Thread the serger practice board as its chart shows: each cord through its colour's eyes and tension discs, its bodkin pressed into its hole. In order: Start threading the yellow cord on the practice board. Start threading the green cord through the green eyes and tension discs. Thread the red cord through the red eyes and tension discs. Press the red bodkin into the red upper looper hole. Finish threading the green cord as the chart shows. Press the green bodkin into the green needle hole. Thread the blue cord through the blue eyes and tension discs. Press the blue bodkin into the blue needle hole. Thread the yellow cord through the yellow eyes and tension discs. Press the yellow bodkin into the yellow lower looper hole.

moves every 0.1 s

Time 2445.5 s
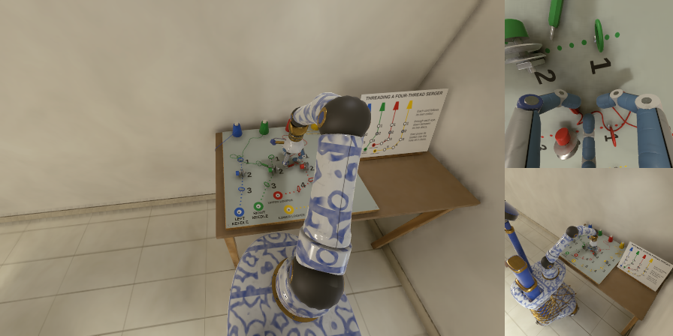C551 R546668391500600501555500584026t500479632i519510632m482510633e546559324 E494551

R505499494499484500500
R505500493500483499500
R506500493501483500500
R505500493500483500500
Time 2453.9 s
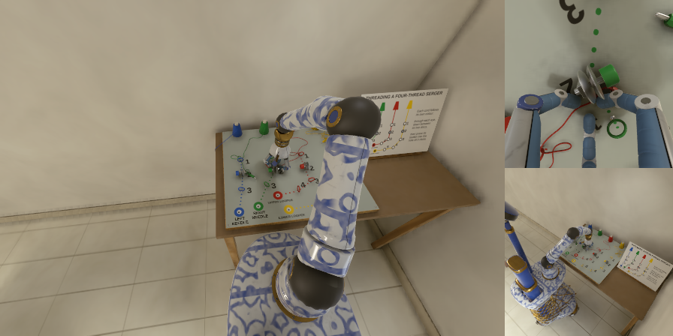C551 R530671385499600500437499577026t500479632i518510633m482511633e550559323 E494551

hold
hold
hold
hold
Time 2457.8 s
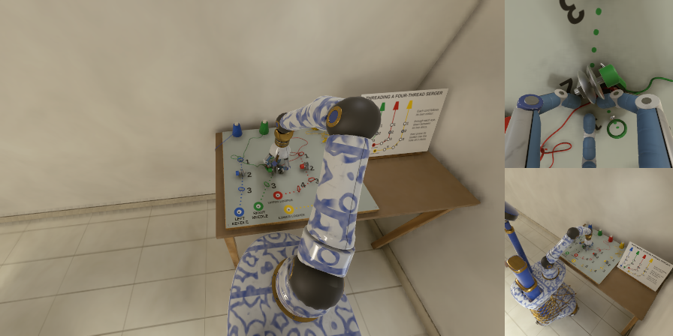C551 R530671385499600500437499577026t500479632i518511633m482511633e549559323 E494551

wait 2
Ri500501501
hold
Ri500501500
hold
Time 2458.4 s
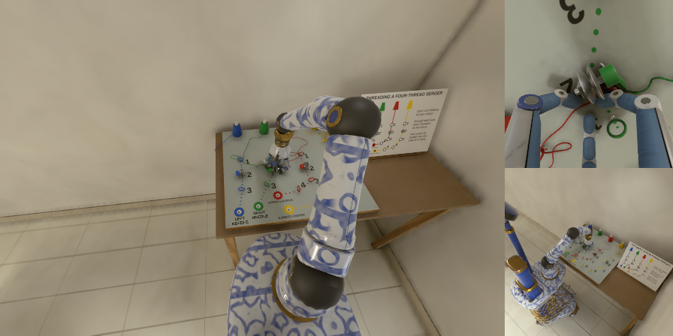C551 R530671385499600500437499577026t500479632i518510633m482511633e550559323 E494551

hold
hold
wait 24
R500501500
hold
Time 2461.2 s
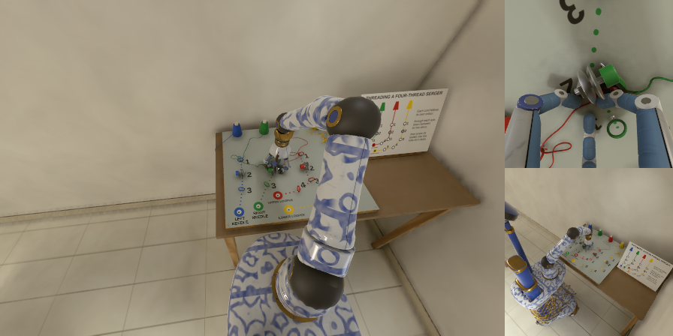C551 R530671385499600500437499577026t500479632i518510633m482511633e550559323 E494551

R500500500
hold
R500499500
hold
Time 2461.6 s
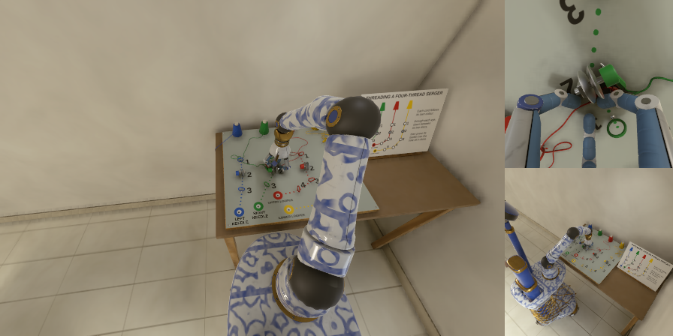C551 R530670385499600500437500578027t500479632i518511633m482511633e549559322 E494551

R500499500
Ri500499499
R500498500
hold
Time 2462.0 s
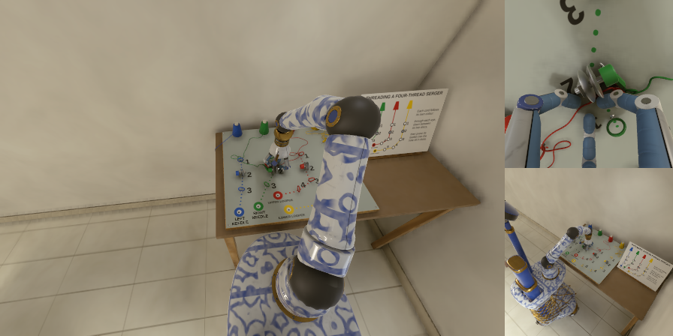C551 R530670385500600500437500578026t500479632i518510632m482511633e549559322 E494551

hold
R500499500
R500498500
hold
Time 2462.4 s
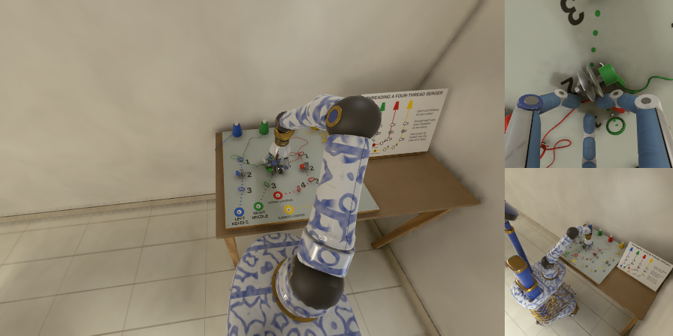C551 R530669385500600500437500578026t500479632i518510632m482511633e549559322 E494551

R500499500
R500499500
R500498500t500502500i499499500m501499500
R500496500i498499499m502498499
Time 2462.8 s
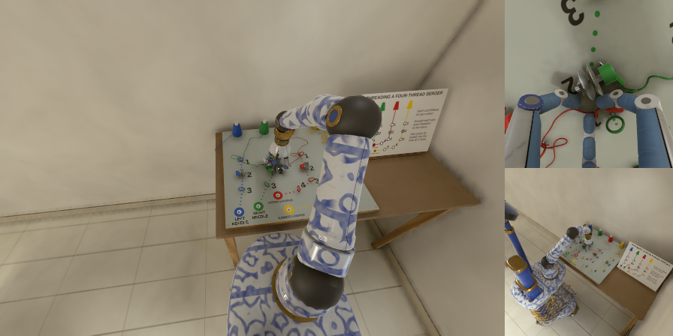C551 R530669385500600500437500578025t500480632i518510632m482511633e549558322 E494551

R500493500i499499500m501499500
R500492500i498499500m502498499
R500492500t500501500i498499500m502499499
R500492500i499500500m501499500
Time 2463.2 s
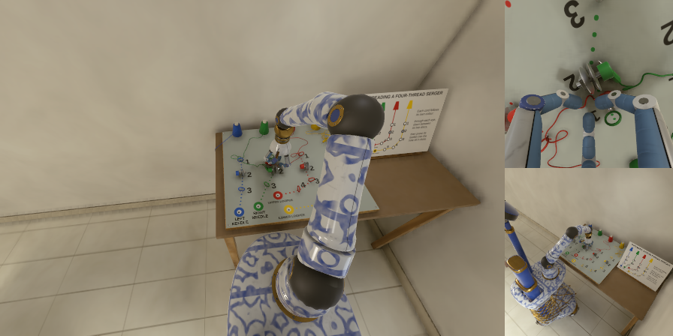C551 R530665385500600500437500578021t500481632i516509632m485509632e549557321 E494551

R500492500i501501501m499500501
Ri501501501m499501501
hold
hold
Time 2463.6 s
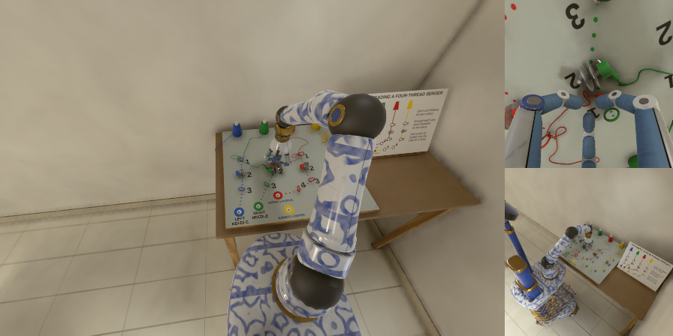C551 R530664385500600500437500578022t500481632i516510633m484509633e549556320 E494551

hold
hold
hold
hold
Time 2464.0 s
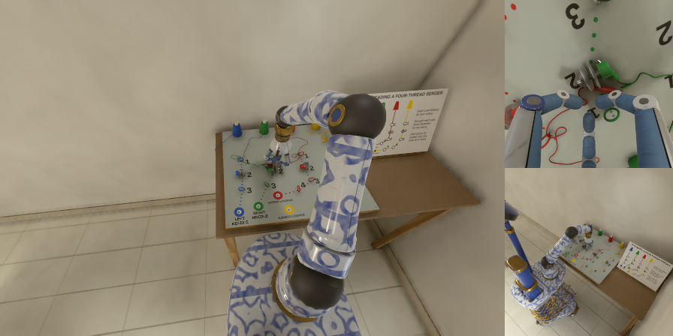C551 R530664385500600500437500578022t500481632i516510633m484510633e549556320 E494551

hold
hold
hold
hold
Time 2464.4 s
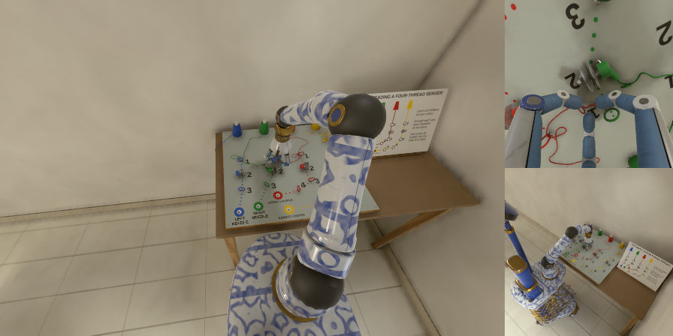C551 R530664385500600500437500578022t500481632i516510633m484510633e549556320 E494551

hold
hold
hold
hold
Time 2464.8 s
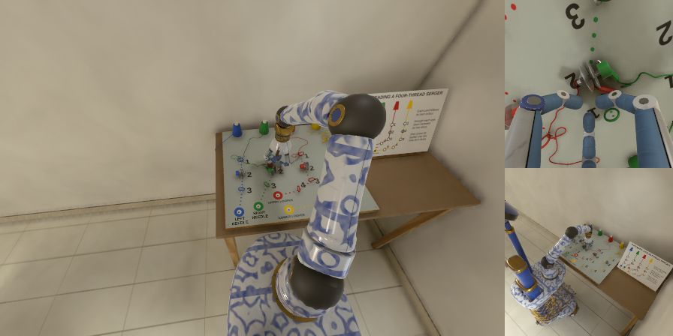C551 R530664385500600500437500578022t500481632i516510633m484510633e549556320 E494551

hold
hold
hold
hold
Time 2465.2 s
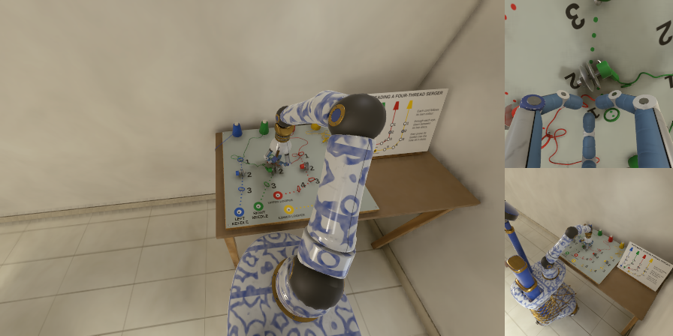C551 R530664385500600500437500578022t500481632i516510633m484510633e549556320 E494551

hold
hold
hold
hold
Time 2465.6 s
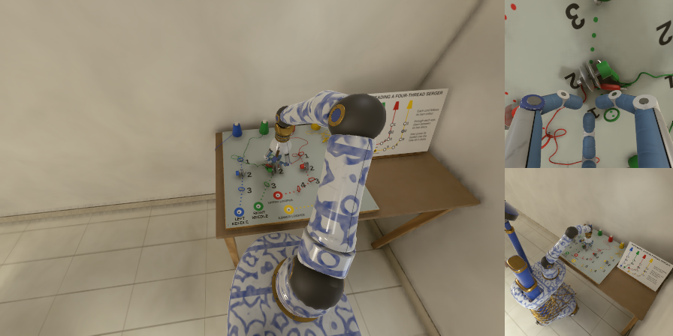C551 R530664385500600500437500578022t500481632i516510633m484510633e549556320 E494551

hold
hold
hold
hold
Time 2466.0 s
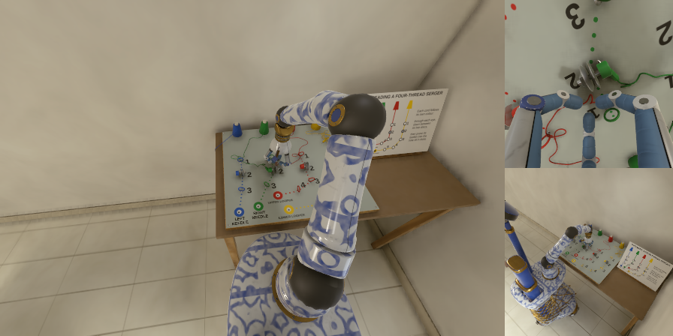C551 R530664385500600500437500578022t500481632i516510633m484510633e549556320 E494551

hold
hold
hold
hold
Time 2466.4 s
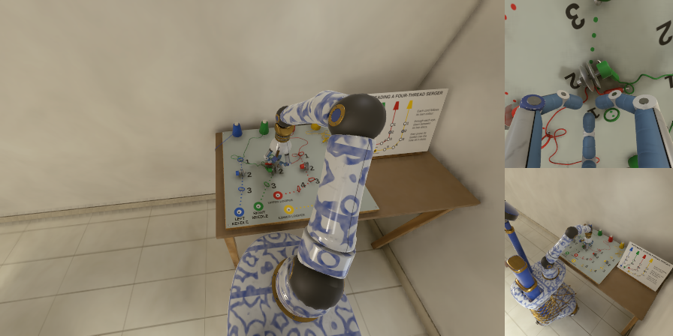C551 R530664385500600500437500578022t500481632i516510633m484510633e549556320 E494551

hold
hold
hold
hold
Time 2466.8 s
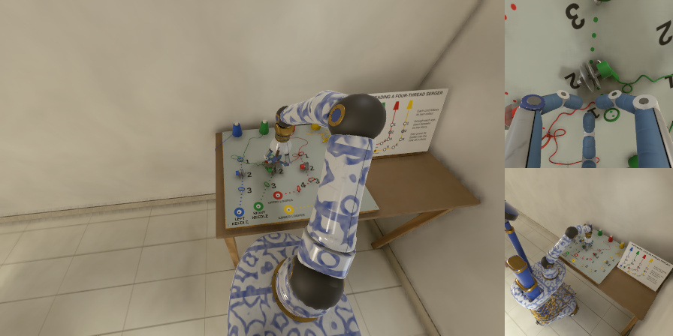C551 R530664385500600500437500578022t500481632i516510633m484510633e549556320 E494551

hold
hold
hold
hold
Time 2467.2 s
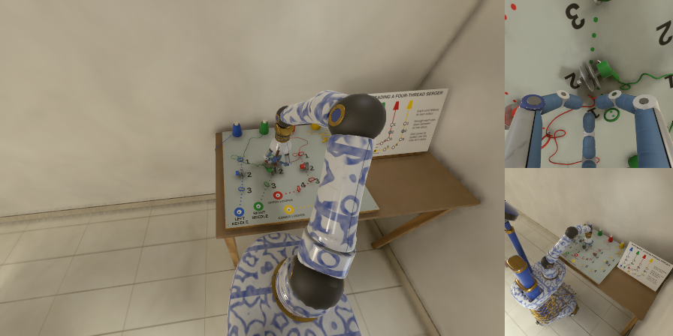C551 R530664385500600500437500578022t500481632i516510633m484510633e549556320 E494551

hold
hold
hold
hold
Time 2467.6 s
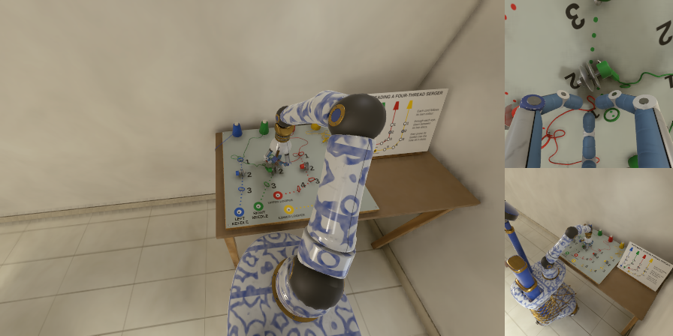C551 R530664385500600500437500578022t500481632i516510633m484510633e549556320 E494551

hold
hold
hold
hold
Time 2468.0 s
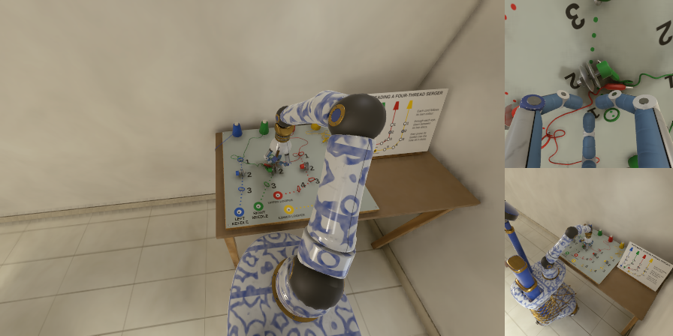C551 R530664385500600500437500578022t500481632i516510633m484510633e549556320 E494551

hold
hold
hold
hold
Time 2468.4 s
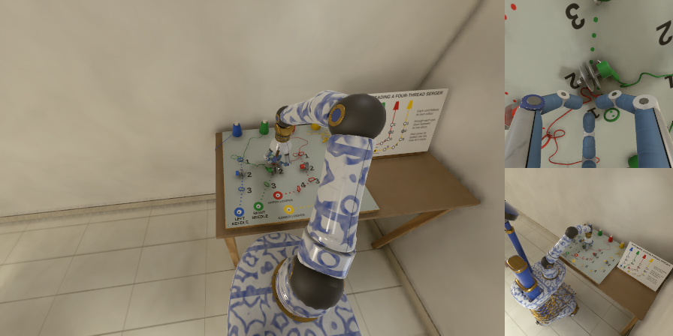C551 R530664385500600500437500578022t500481632i516510633m484510633e549556320 E494551

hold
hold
R496498500500493500500i499499500m500499500
R492498501500485500500t500501500i497498499m502498499
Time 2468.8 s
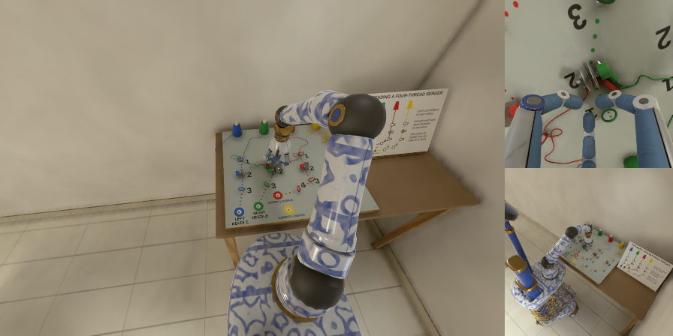C551 R529663385500600500431500573021t500481632i516509633m484509633e549556320 E494551

R491498501500482500500t500502500i498499500m502499500
R491499501500482500500i498499499m502499499
R490499501500483500500i498499499m502499499
R490500501500483500500m501499500
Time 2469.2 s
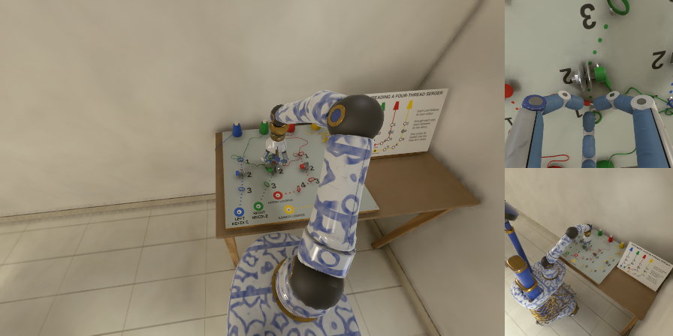C551 R525663385500600500414500552016t500483632i513508632m486508632e549557321 E494551

R490501501501482500500i500500501m500500501
R491501501501482500500
R490502501500483500500
R491505501500483500500e503507506
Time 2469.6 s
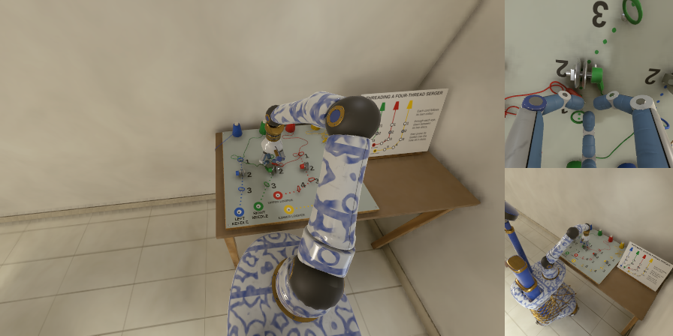C551 R521664386500600500404500527017t500483632i514508633m486508633e549559322 E494551

R491510501500484500500e504509508
R493513501500486500500
R495509501500492500500
hold
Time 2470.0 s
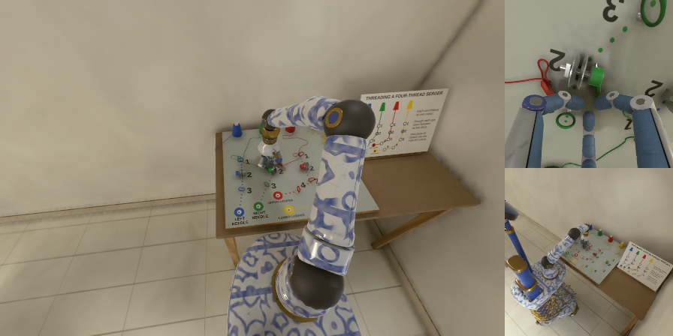C551 R518668386500600499401500511017t500483632i514508633m486508633e550563326 E494551

hold
hold
hold
hold
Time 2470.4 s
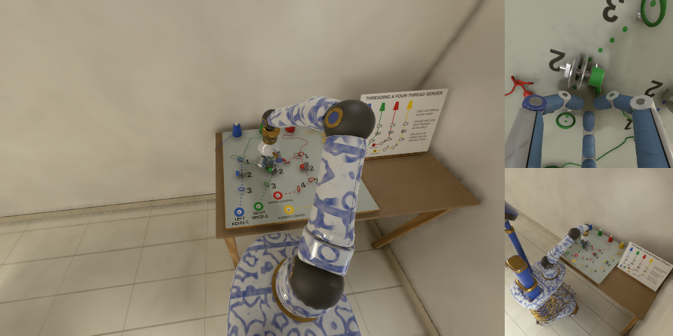C551 R518668386500600500401500511017t500483632i514508633m486508633e550563326 E494551

R501499500500501500500
R504495500500507500500
R507491500500514500500
R508490499500518500500
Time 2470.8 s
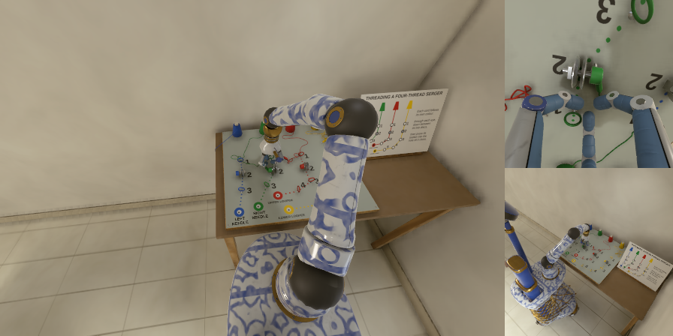C551 R520666386500600500403500525017t500483632i514508633m486508633e550561324 E494551

R508491500500518500500
R508492500500518500500
R508493500500518500500
R508494500500518500500
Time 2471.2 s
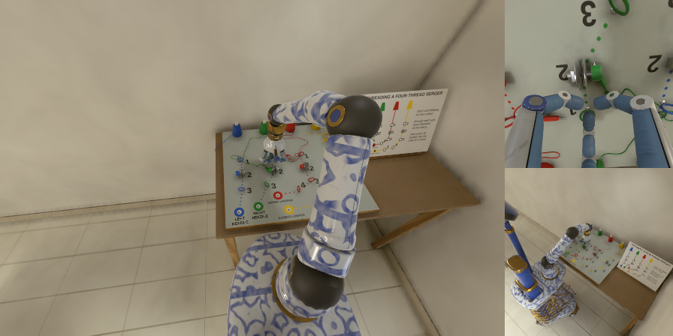C551 R524663386500600500414500551017t500483632i514508633m486508633e549558322 E494551

R508496500500518500500
R508499500500518500500
R508503500500517500500
R507513500499515500500
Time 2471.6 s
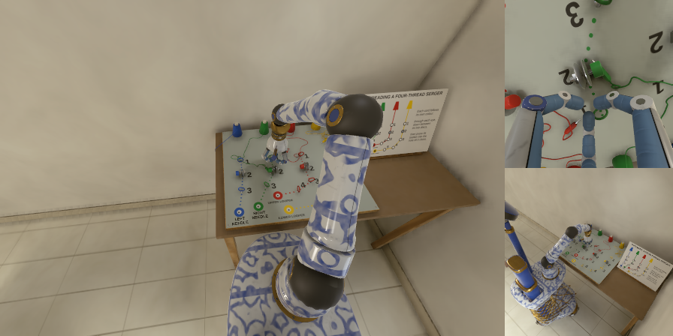C551 R527663386500600500430500572017t500483632i514508633m486508633e548557321 E494551

R506521500499512500500
R504515500500507500500
hold
hold
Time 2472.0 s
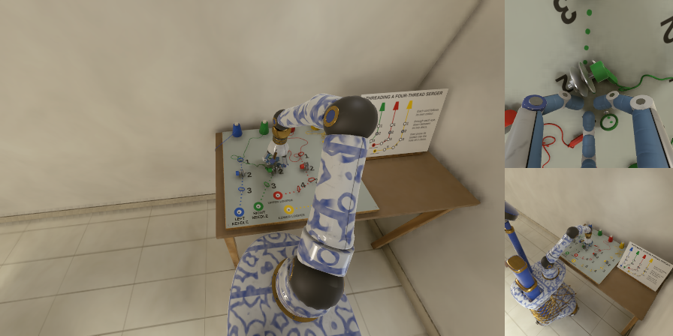C551 R528668386500600500437500577017t500483632i514508633m486508633e548559323 E494551

R500500500
hold
hold
hold
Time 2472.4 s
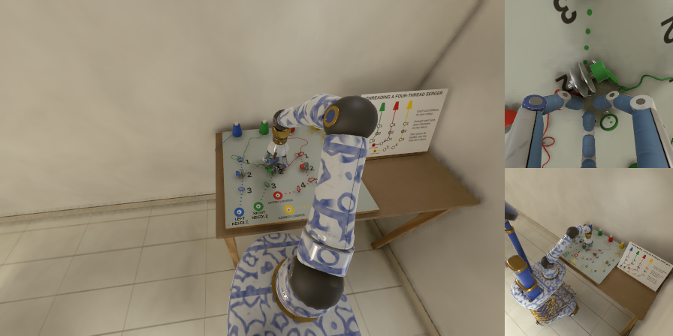C551 R528668386500600500437500577017t500483632i514508633m486508633e548559323 E494551

R504496506500508500500
R509493512500516500500
R510493514500518500500
R510495514500518500500
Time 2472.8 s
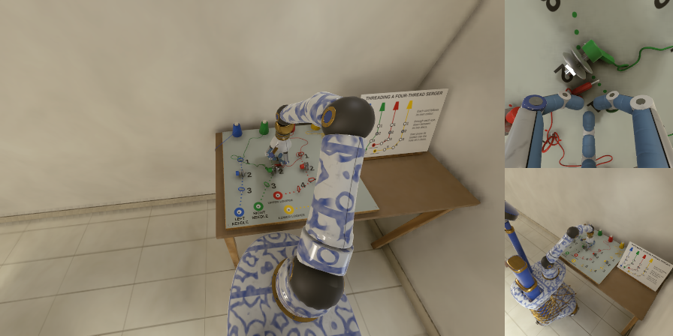C551 R532666391500600500455500589017t500483632i514508633m486508633e547560324 E494551

R510496514500518500500
R511499513500517500500
R510506513500516500500
R508511511500515500500i500501500
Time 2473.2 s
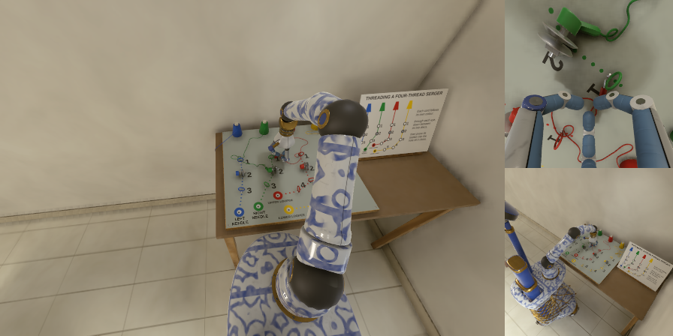C551 R536667396500600499479501598017t500483632i514508633m486508633e547563327 E494551

R504508506501509500500
hold
hold
hold
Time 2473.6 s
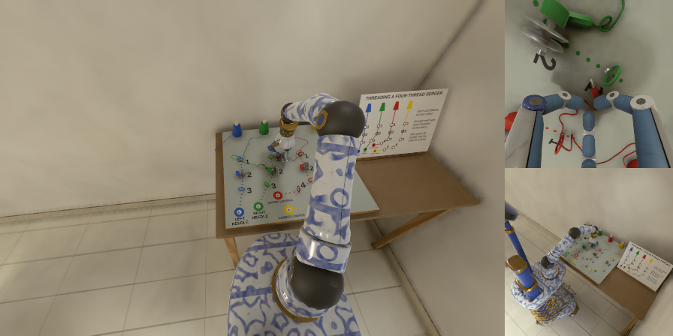C551 R537669397500600500484500599017t500483632i514508633m486508633e547565328 E494551

hold
hold
hold
hold
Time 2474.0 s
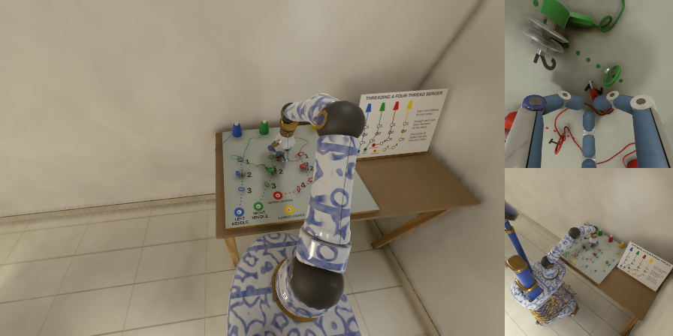C551 R537668397500600500484500599017t500483632i514508633m486508633e547565328 E494551

R496500499
R492501499
R493505499
R497510499
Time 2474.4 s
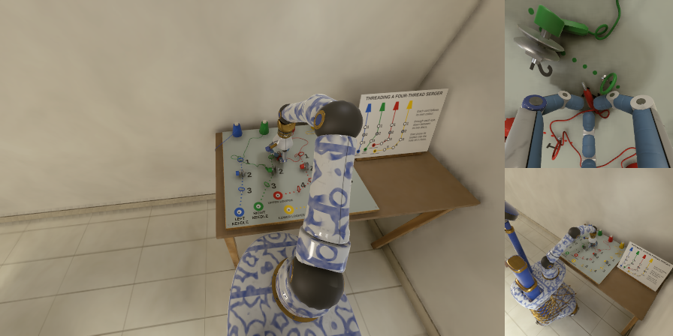C551 R534670397500600500484500599017t500483632i514508633m486508633e546565328 E494551

R500507500
R500502500
hold
hold
hold
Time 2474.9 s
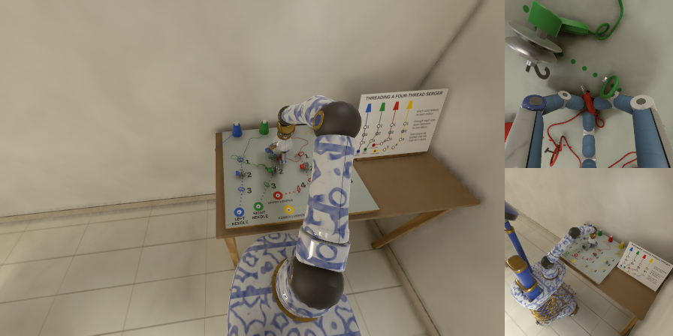C551 R534672397500600500484500599017t500483632i514508633m486508633e546566329 E494551

R500494500
R500489500
R499491499
R498498498
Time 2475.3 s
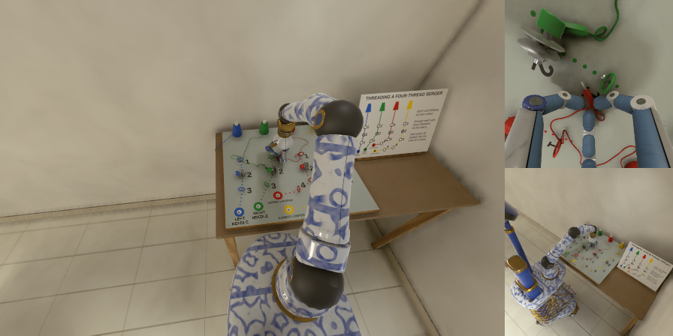C551 R534668397500600500484500599017t500483632i514508633m486508633e546564328 E494551

R499506499e503503502
R500510499e504506503
R500508499
hold
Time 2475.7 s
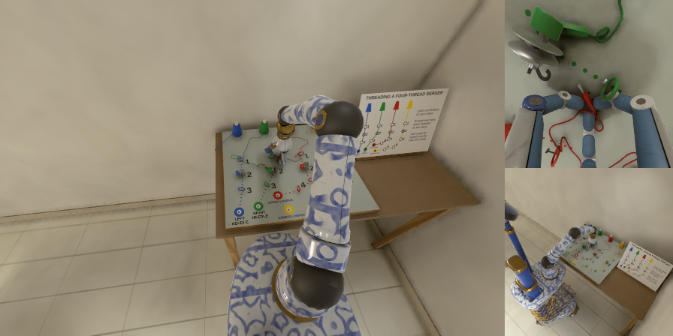C551 R534671396500600500484500599017t500483632i514508633m486508633e546565328 E494551

hold
hold
hold
hold
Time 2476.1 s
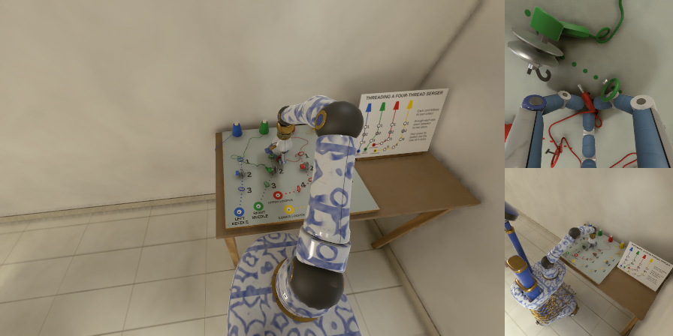C551 R534671396500600500484500599017t500483632i514508633m486508633e546565329 E494551

R500494500
R500489500500501500500
R500491500500507500500
R499497499500514500500
